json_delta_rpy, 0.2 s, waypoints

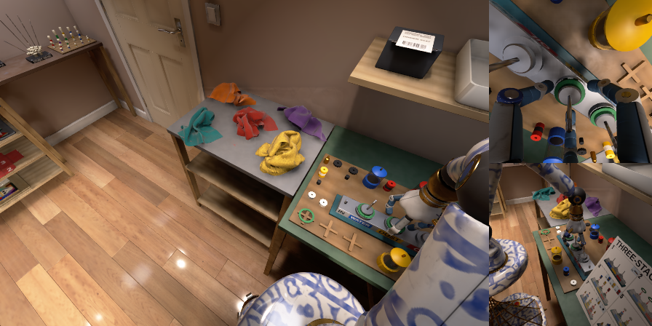R 469 -62 75, 0 0 -100, -18 98 0, 59, tips 0 -38 146, 33 19 146, -32 19 146. Base. Camera 4 192 682, 53 34 -78, 54 -84 0

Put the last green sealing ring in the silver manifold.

{"arm": {"position": {"x": -1.5, "y": 3.7, "z": 34.3}, "rotation": {"roll": 0.0, "pitch": 0.0, "yaw": -1.0}, "grip": 0.47, "thumb": {"thumb_x": 0.0, "thumb_y": -3.9, "thumb_z": 0.0}, "index": {"index_x": 2.9, "index_y": 1.9, "index_z": 0.0}, "middle": {"middle_x": -3.4, "middle_y": 2.0, "middle_z": 0.0}}}
